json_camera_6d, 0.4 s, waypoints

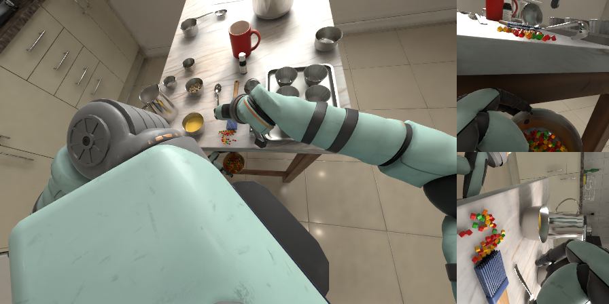R 8 -123 471, 22 -30 93, -98 -4 22, 61, tips 13 -11 103, 13 89 104, 5 37 63. L 15 41 572, 89 28 36, -16 93 -34, 76, tips 12 8 104, 17 -82 105, 3 -80 106. Head 52 60. Camera 1242, -19 -35 -92
{"right": {"position": [0.008, -0.123, 0.471], "rotation": [0.024, 0.952, 0.304, -0.975, -0.044, 0.216], "gripper": 0.061, "thumb": [0.013, -0.011, 0.103], "index": [0.013, 0.089, 0.104], "middle": [0.005, 0.037, 0.063]}, "left": {"position": [0.015, 0.041, 0.572], "rotation": [0.427, -0.247, -0.870, -0.155, 0.928, -0.340], "gripper": 0.076, "thumb": [0.012, 0.008, 0.104], "index": [0.017, -0.082, 0.105], "middle": [0.003, -0.080, 0.106]}, "head": [0.900, 1.052]}

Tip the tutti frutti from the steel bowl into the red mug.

{"right": {"position": [0.008, -0.125, 0.472], "rotation": [0.024, 0.952, 0.305, -0.975, -0.044, 0.216], "gripper": 0.055, "thumb": [0.013, -0.007, 0.104], "index": [0.013, 0.080, 0.105], "middle": [0.005, 0.037, 0.063]}, "left": {"position": [0.015, 0.041, 0.572], "rotation": [0.428, -0.247, -0.870, -0.155, 0.928, -0.339], "gripper": 0.061, "thumb": [0.013, -0.013, 0.107], "index": [0.017, -0.067, 0.106], "middle": [0.004, -0.073, 0.106]}, "head": [0.899, 1.050]}
